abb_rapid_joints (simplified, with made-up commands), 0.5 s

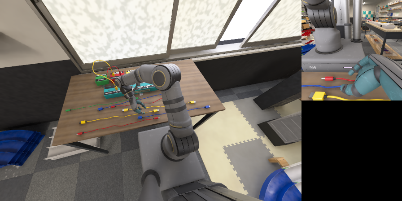R joints -3 44 36 95 -8 103 -100, 291 124 64, -24 -67 -71, -94 33 1, 15, tips 13 20 105, 13 59 105, 5 36 62. Torso joints 468. Base. Camera 7 144 625, 52 -11 -85, -21 -98 0
MoveAbsJ [-3.0,43.9,35.5,94.8,-8.3,103.2,-99.9], v10, fine, tool0;
g_MoveTo 15.0;
Set_thumb [12.9,19.8,104.6];
Set_index [12.9,58.6,104.9];
Set_middle [5.1,36.2,62.4];
Set_torso [467.6];
Set_base [0.0,0.0,0.0];

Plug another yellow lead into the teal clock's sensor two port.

MoveAbsJ [-12.1,51.4,32.5,92.5,-21.5,110.2,-99.6], v80, fine, tool0;
g_MoveTo 15.3;
Set_thumb [13.0,20.0,105.1];
Set_index [12.8,58.3,104.9];
Set_middle [5.0,36.5,62.9];
Set_base [0.0,-0.2,0.0];
